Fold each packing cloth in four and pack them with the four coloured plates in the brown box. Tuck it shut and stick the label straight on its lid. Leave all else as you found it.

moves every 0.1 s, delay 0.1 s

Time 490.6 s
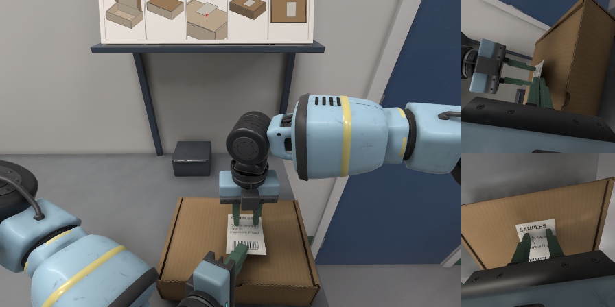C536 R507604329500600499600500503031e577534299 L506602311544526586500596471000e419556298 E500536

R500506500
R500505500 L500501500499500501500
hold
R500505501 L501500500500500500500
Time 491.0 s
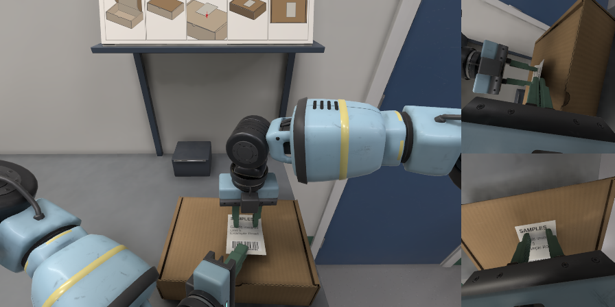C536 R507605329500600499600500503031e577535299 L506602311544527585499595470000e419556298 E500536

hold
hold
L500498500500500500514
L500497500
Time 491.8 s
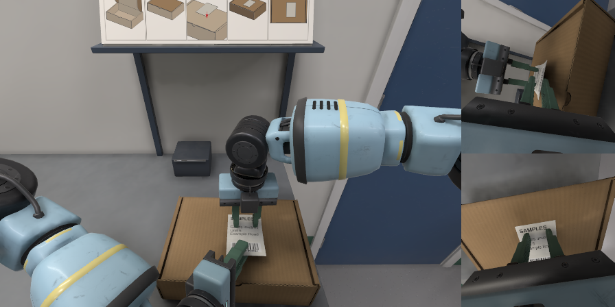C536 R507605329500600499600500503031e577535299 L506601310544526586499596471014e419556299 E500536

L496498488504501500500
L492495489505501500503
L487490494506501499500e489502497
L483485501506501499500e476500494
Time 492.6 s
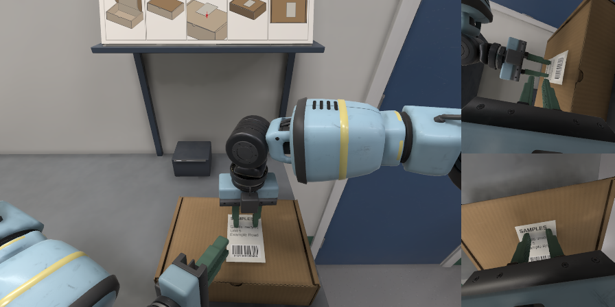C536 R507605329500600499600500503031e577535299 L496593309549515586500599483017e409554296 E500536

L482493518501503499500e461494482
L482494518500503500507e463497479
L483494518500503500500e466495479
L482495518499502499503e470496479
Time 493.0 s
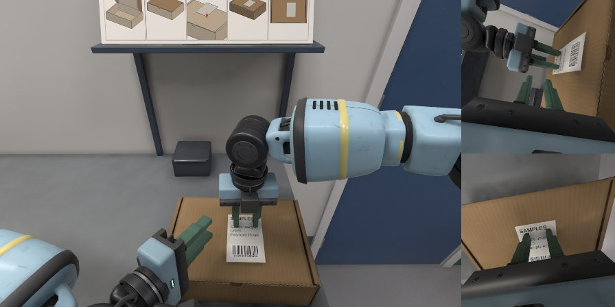C536 R507605329500600499600500503031e577535299 L488590317553514584499599484025e392550288 E500536

L482496517499502499500
L482496517499502500504
L482497517499502500500e477497479
L481497517499503499505e476502476
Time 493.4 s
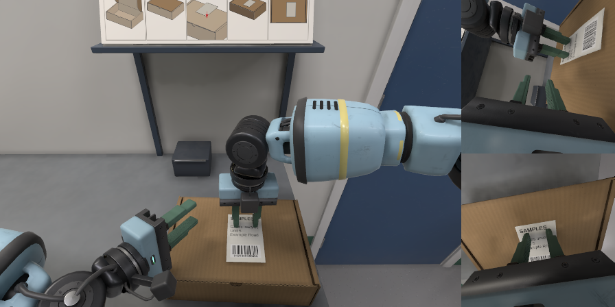C536 R507605329500600499600500503031e576535299 L479588325556515582499598482032e378547277 E500536

L481498517498503499500e478502477
L481498516498503500506e482497480
L481498515498503500500e484495481
L480499515498503499505e486496482
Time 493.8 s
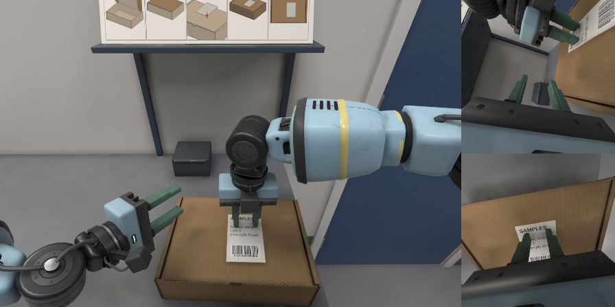C536 R507605329500600499600500503031e577535299 L472587331559517579499598480043e372547270 E500536

L480498515498503499500
L482499513498503500500
L487500510498502500500
L491500506
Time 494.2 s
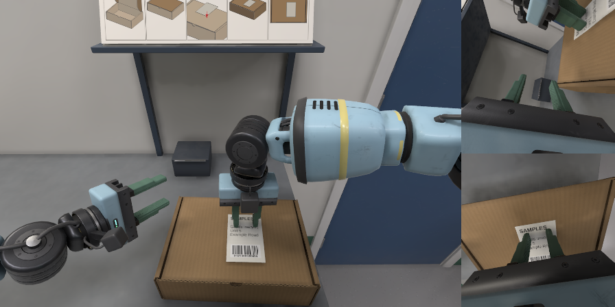C536 R507605329500600499600500503031e577535299 L464587336563518576499597477048e366546262 E500536

hold
L499500502500500500503
hold
L500501501
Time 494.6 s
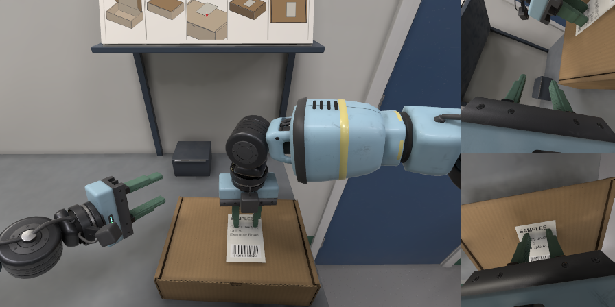C536 R507605329500600499600500503031e577535299 L462586337563519575499597477048e365546261 E500536

hold
L500501501500500499503
hold
hold
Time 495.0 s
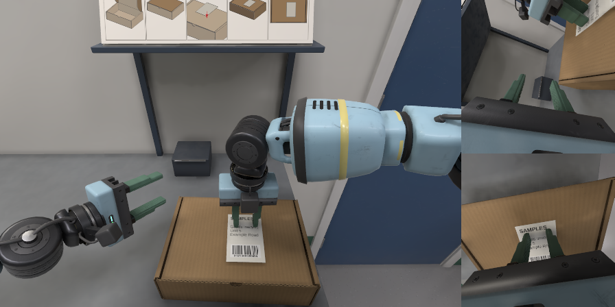C536 R507605329500600499600500503031e577535299 L462587337563518575500597477051e365546261 E500536

hold
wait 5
R501500500500501500500
R501495498
R500490492500502501500
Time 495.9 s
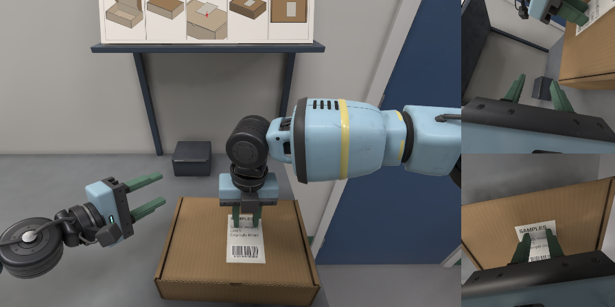C536 R507604329501600499600499502031e577535299 L462587337563518575500597477051e365547260 E500536

R499490486501502501500
R499496482
R499504482
R500509488 L500501501
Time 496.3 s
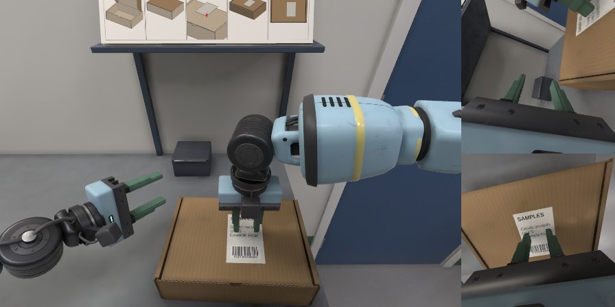C536 R507602322500600501600500500031e580533298 L462586337563518575500597477051e365547260 E500536

R501510495
R500508499e499500500
R500506500
hold
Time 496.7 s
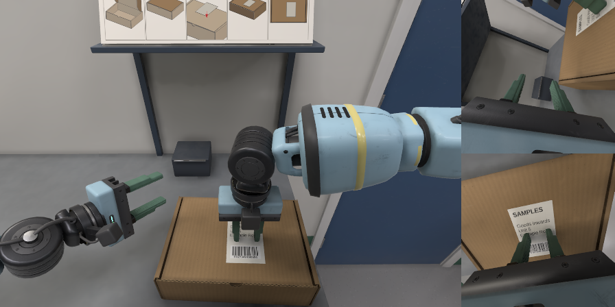C536 R507605321500600501600500500032e579533298 L462587338563518575500597477051e365547261 E500536

hold
R500504500499500500500
hold
hold
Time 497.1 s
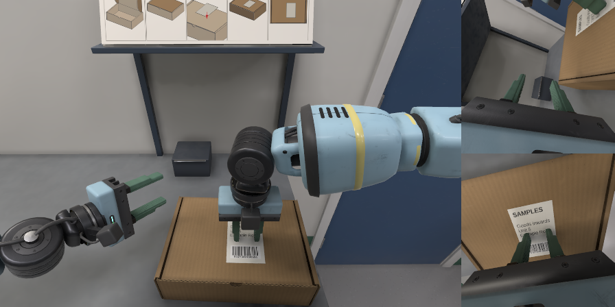C536 R507605321500600500600500500032e579533298 L462587338563518575500597477051e365547261 E500536

R500499499
R499494497
R499489491
R500488483
R500495479
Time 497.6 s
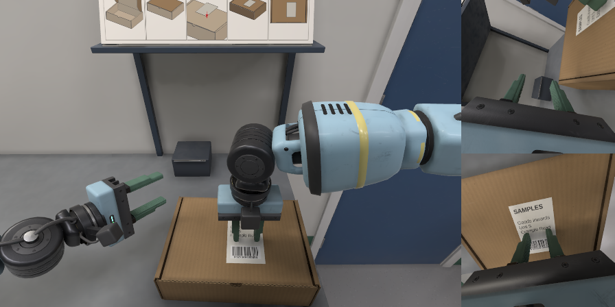C536 R507603319500600500600500500031e580532297 L462587337563518575500597477051e365547260 E500536

R499504480
R499510486
R500511494
R500509498
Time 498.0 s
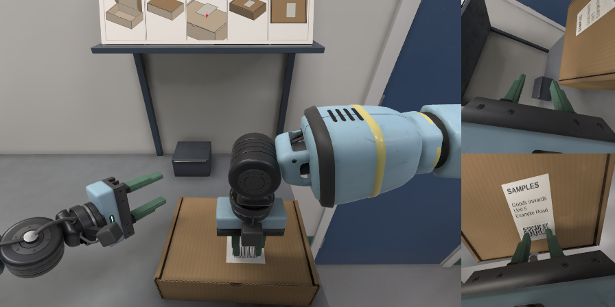C536 R507603311500600500600500500031e581531297 L462587338563518575500597477051e365547261 E500536

R500506499
R500503500
R500503500
hold
hold
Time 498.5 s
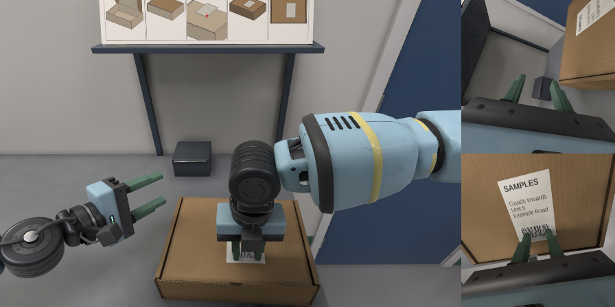C536 R507606311500600501600500500031e581533298 L462587338563518575500597477051e365547261 E500536

R500498500 L498499500499501500503
R500491500499500500508e502491498 L495497501499501500510
R503479500500500501500 L490495501
R507471499500499501515 L486494501499500500510
R514468497500499502500 L484492501
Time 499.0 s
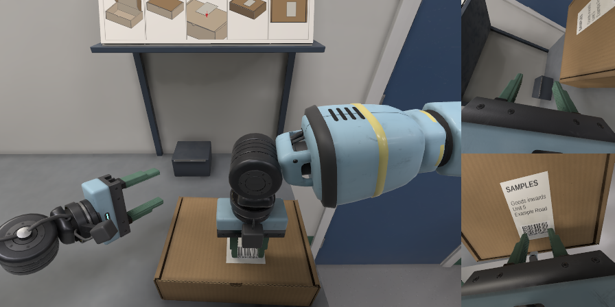C536 R508599310499600500600501500046e584528296 L459585338564519574499597476068e363546257 E500536

R521469497500499502514 L484493501498501500509
R526472496500498502500 L484493501
R527475496500498503514 L484492502499501500509
R528478496500498503500 L484493502499501500500
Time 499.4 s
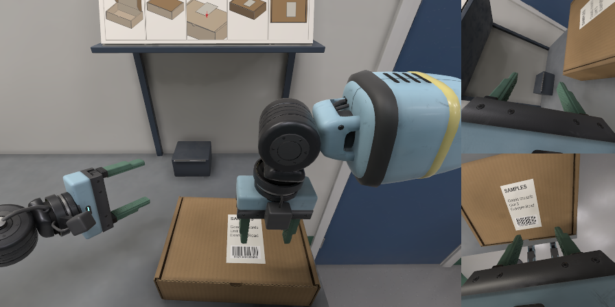C536 R516588309497600500600503502066e593524292 L453582338565521573499596474080e361545251 E500536

R529480495500497503514e532494480 L483493501498501500509
R530482495500497503500 L483493501
R532484495500497503514 L484492501499500500509
R533487495500497504500 L485493502499500500500
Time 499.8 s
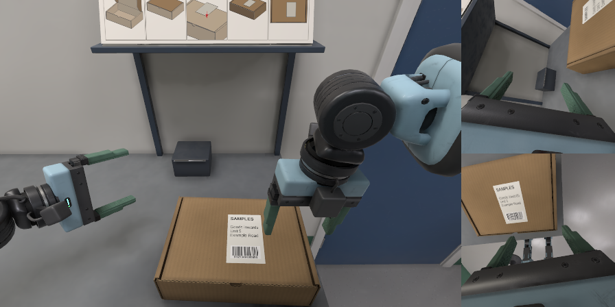C536 R529579307492600501599508507092e607522283 L446579339566522572499596472098e358545245 E500536

R533489495500497504505 L485493502499501500503
R525493496500498502500 L489495501
R516496498500499501500 L493497501499500499500
R507499499500499500500 L496499501
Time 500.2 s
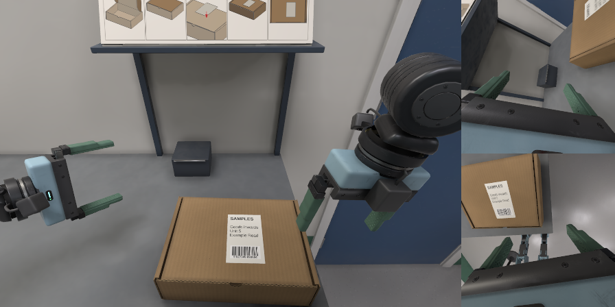C536 R542574305486599501598514511110e620525273 L439576339566523571499595470110e356545241 E500536

hold
hold
hold
hold
